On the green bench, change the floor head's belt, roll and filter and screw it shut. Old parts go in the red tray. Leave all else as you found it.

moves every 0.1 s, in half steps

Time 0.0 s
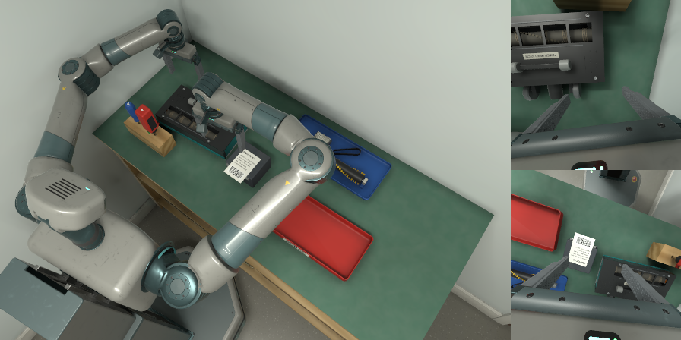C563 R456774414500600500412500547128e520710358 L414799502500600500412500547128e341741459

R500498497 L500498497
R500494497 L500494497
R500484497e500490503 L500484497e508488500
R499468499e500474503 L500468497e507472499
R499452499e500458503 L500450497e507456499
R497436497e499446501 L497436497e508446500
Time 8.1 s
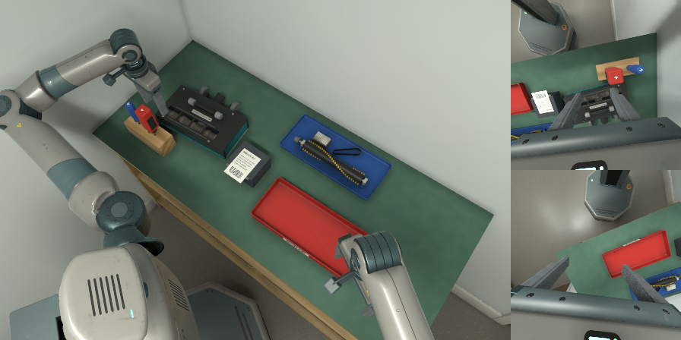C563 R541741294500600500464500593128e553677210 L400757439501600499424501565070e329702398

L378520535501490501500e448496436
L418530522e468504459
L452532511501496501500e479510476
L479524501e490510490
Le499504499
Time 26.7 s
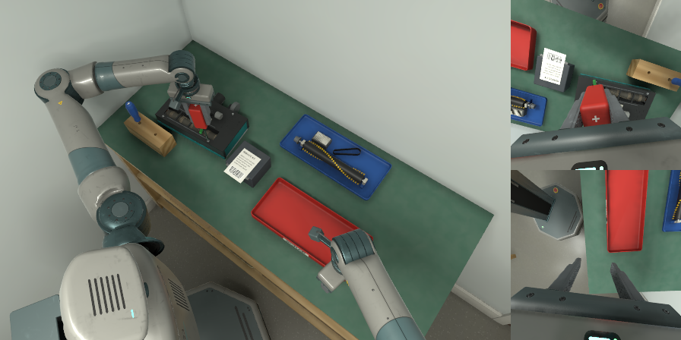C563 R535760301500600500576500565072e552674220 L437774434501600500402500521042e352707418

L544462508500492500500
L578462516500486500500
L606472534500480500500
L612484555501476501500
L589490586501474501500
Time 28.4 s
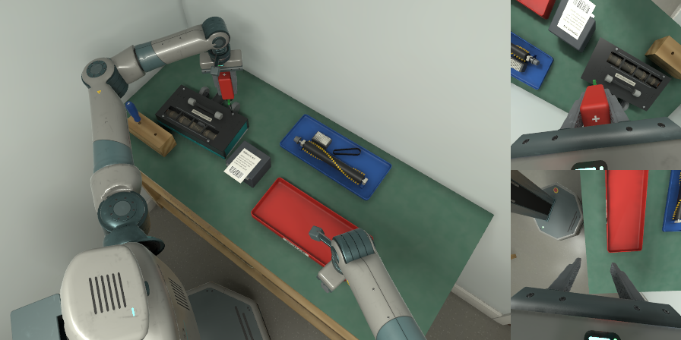C563 R535760301500600500576500565072e552674219 L458773463500600500400500495042e380712430

L500502497
L500506497
L499508499
L499510499
L497510497
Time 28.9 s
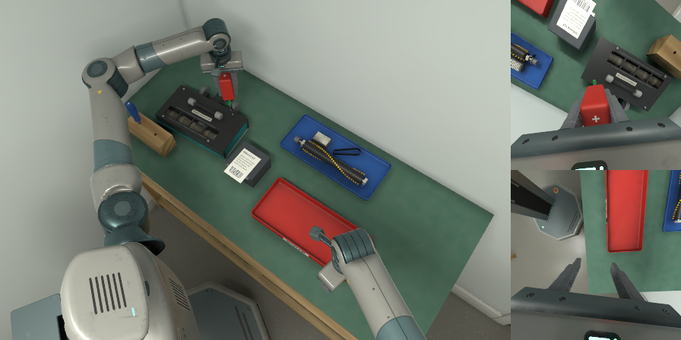C563 R535760301500600500576500565072e552674220 L459775463500600500400500495042e380713430

L497510497
L497508497
hold
L499508499
hold
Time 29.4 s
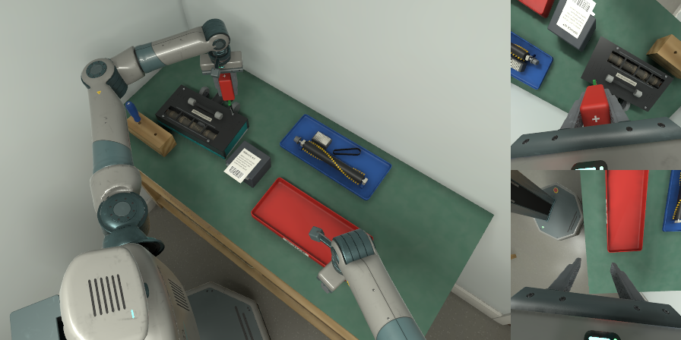C563 R535760301500600500576500565072e552674220 L458775463500600500400500495042e380713430

hold
hold
hold
hold
L497508497
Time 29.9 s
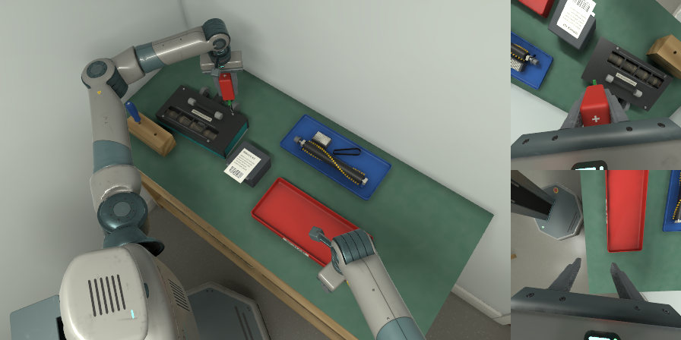C563 R535760301500600500576500565072e552674220 L458775463500600500400500495042e380713430

L497506497
hold
hold
hold
L499506496
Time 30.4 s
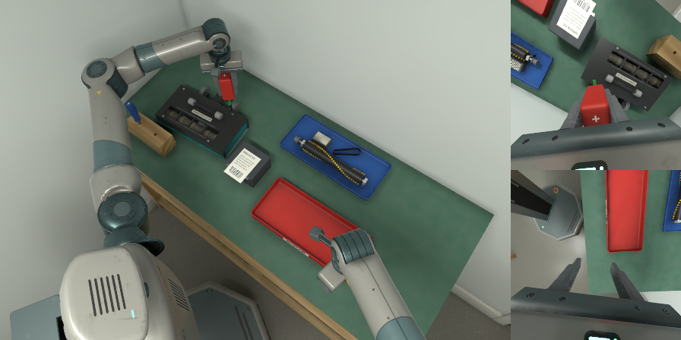C563 R535760301500600500576500565072e552674220 L458775463500600500400500495042e380713430

hold
hold
hold
L497506497
hold
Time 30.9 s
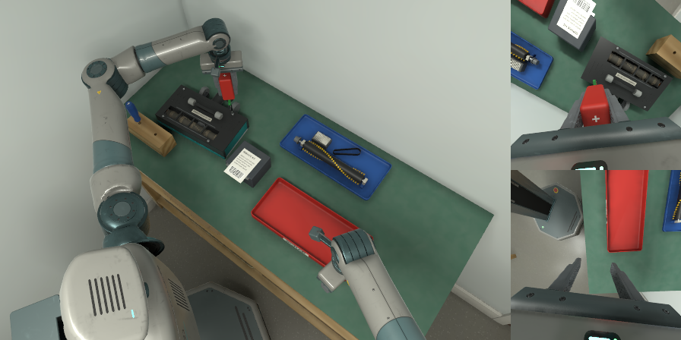C563 R535760301500600500576500565072e552674220 L458774463500600500400500495042e380713430

hold
hold
L497506497
hold
hold
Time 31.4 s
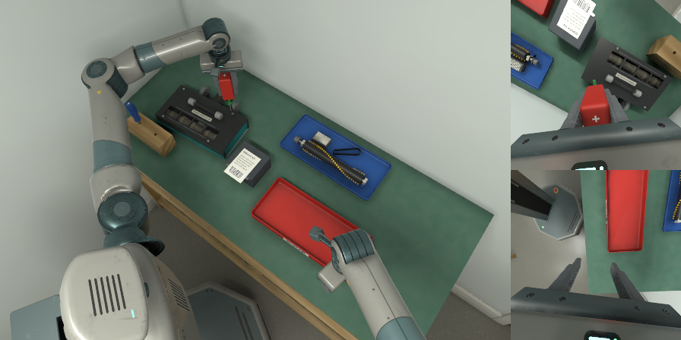C563 R535760301500600500576500565072e552674220 L458774463500600500400500495042e380713430

hold
hold
hold
hold
hold
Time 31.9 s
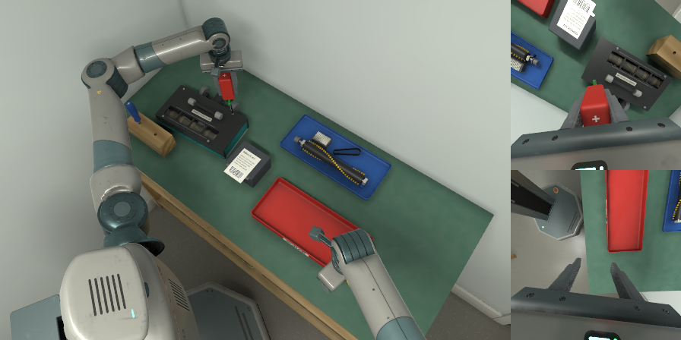C563 R535760301500600500576500565072e552674220 L458774463500600500400500495042e380713430

hold
hold
hold
hold
hold
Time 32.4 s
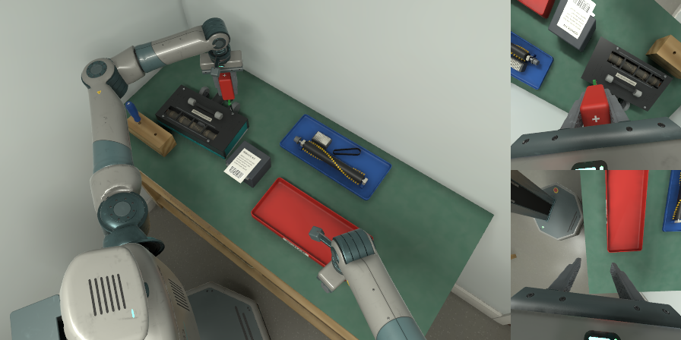C563 R535760301500600500576500565072e552674220 L458774463500600500400500495042e380713430

hold
hold
hold
hold
hold
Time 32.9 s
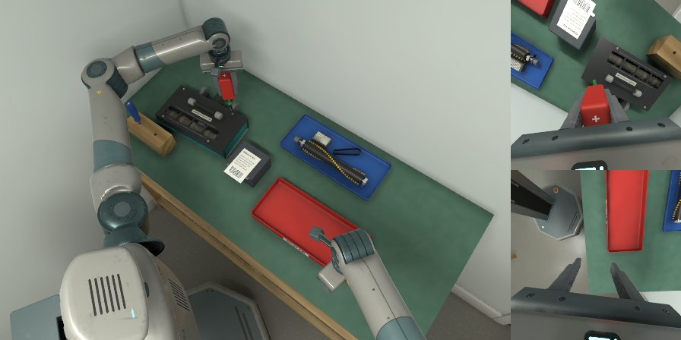C563 R535760301500600500576500565072e552674220 L458774463500600500400500495042e380713430

hold
hold
hold
hold
hold
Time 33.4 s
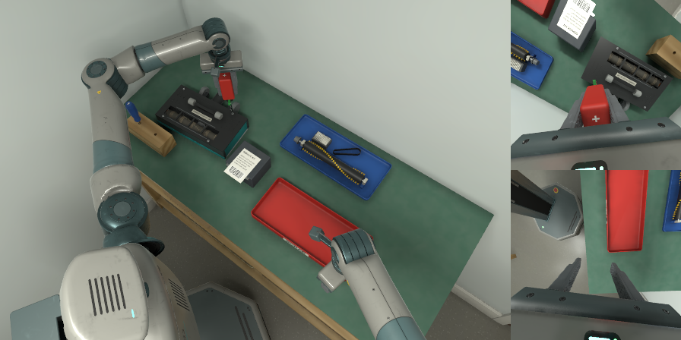C563 R535760301500600500576500565072e552674220 L458774463500600500400500495042e380713430

hold
L494490500500498500500
L486474505500496500500
L459464524500488500500
L426460544501478501500
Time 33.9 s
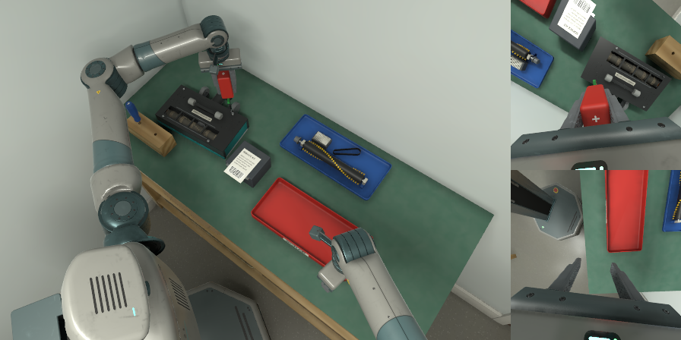C563 R535760302500600500576500565072e552674220 L457772465500600500400500493042e378712430

L395470561501468501500
L376480573500462500500
L365488582500460500500
L363492586503458500500
L363494586503458500500
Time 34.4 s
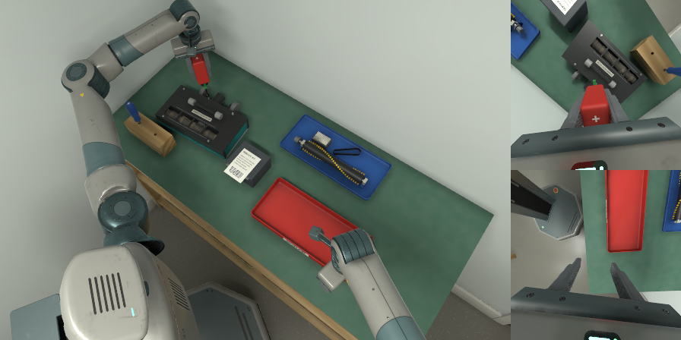C563 R535760301500600500576500565072e552674219 L433769479500600499405500469042e367709426

L367494582503460500500
L382500571501464501500
L400508558501470501500
L434520539501480501500
L463526522
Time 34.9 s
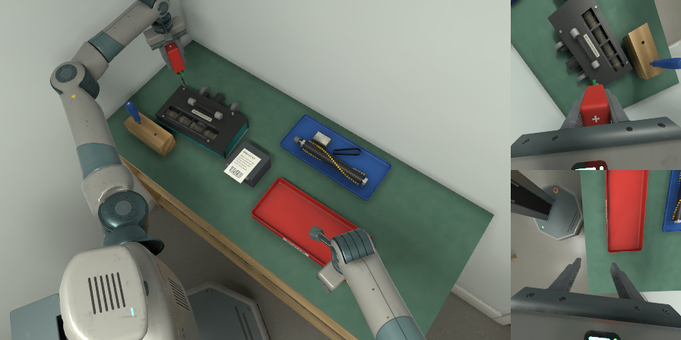C563 R535760301500600500576500565072e552674219 L411771494500600500415500447042e362707423

L484520507
hold
hold
hold
hold
L500500497
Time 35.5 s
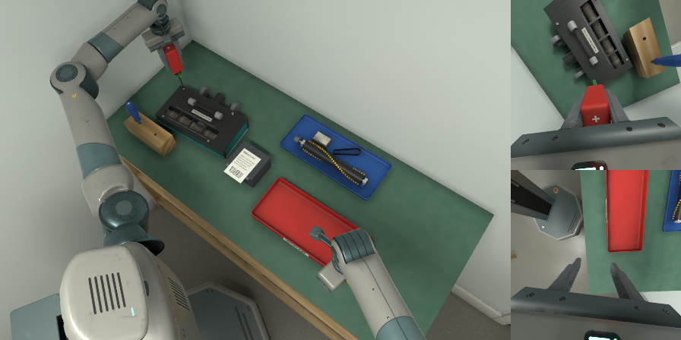C563 R535760301500600500576500565072e552674219 L409774495500600500416500446042e362707423

L500504497
L500506497
L500508497
L499508496
L497510497
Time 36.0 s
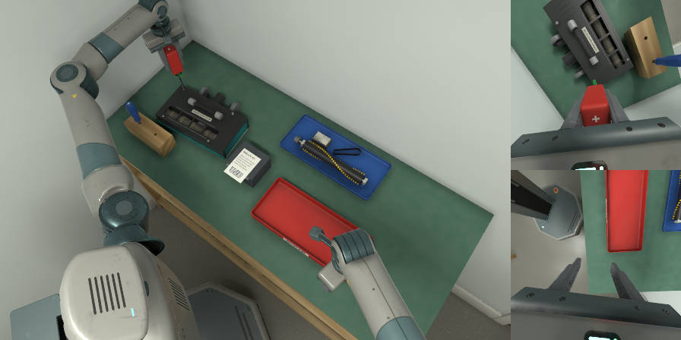C563 R535760301500600500576500565072e552674219 L409775495500600501416500446042e362707423

L497508497
hold
hold
hold
hold
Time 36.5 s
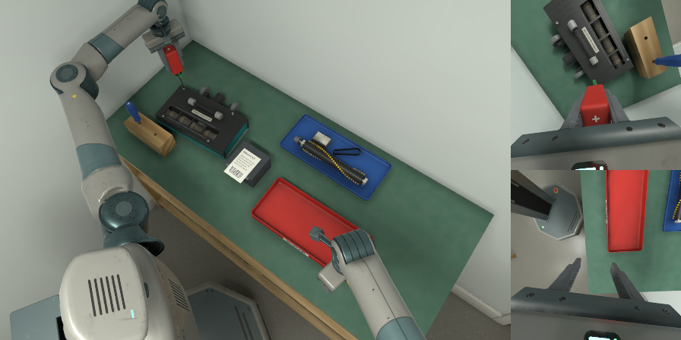C563 R535760301500600500576500565072e552674220 L409775495500600501416501446042e362707423

L500506497
hold
hold
hold
hold
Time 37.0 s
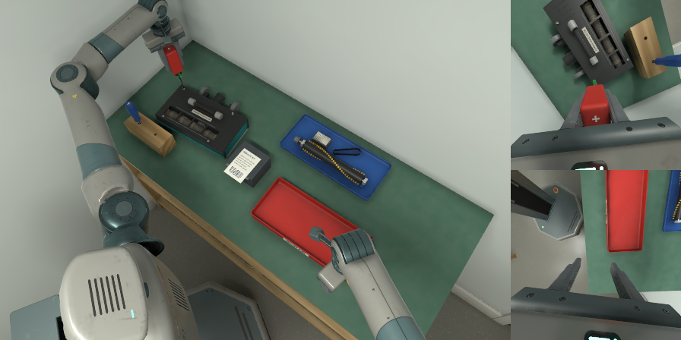C563 R535760301500600500576500565072e552674220 L409775495500600501416500446042e362707423

L497506497
hold
hold
hold
L500506497
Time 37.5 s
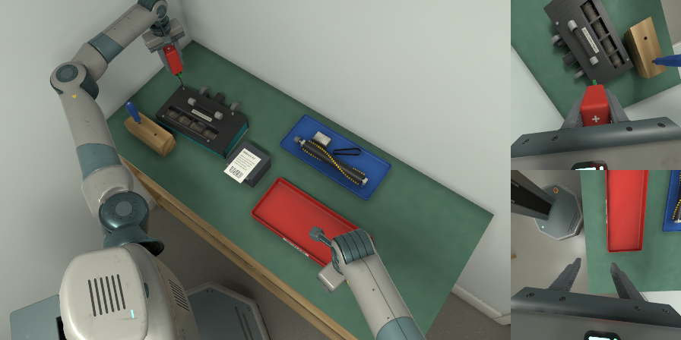C563 R535760301500600500576500565072e552674220 L409774495500600501416501446042e362707423

hold
L500506497
hold
hold
hold
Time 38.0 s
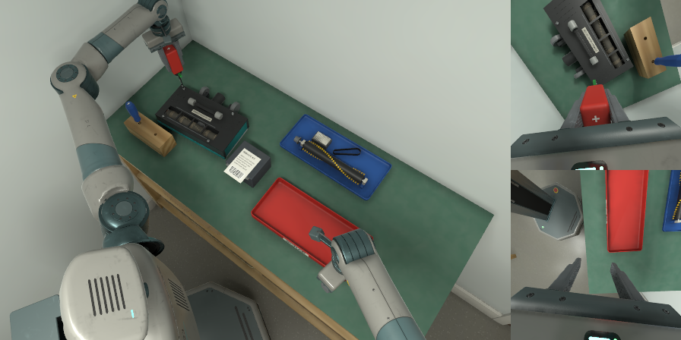C563 R535760301500600500576500565072e552674220 L409774495500600501416500446042e362707423

L497506497
hold
hold
hold
hold
